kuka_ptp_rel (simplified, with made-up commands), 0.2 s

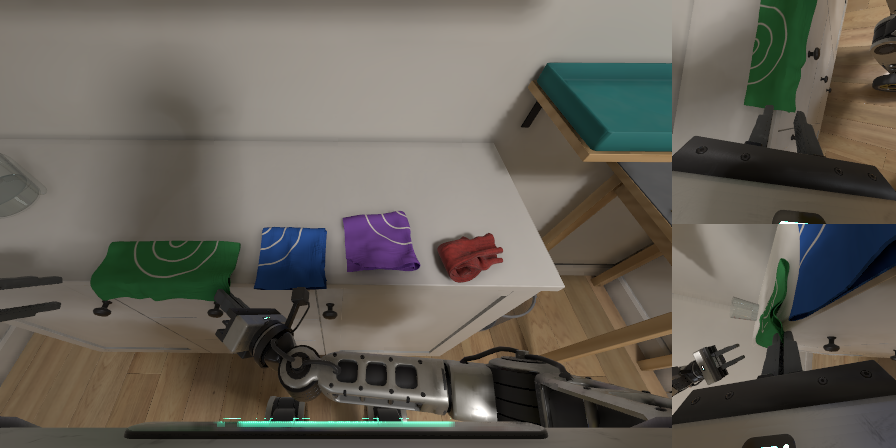R joints 17 6 -87 87 -64 -33 147, 300 206 793, 62 76 -19, 28 -45 -85, 3. L joints 52 110 -98 105 158 -32 -160, 281 460 859, 48 -43 -76, -84 2 -54, 30. Torso joints 423. Base. Head 0 54. Camera 113 0 1286, 58 0 -81, 0 -100 0

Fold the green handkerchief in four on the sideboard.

R: PTP_REL {A1 -0.06, A2 -0.61, A3 -0.13, A4 0.91, A5 3.59, A6 -2.34, A7 -4.43}
R: GRIP(3.0)
L: PTP_REL {A1 -0.28, A2 -0.01, A3 0.55, A4 -0.23, A5 -0.19, A6 -0.57, A7 0.61}
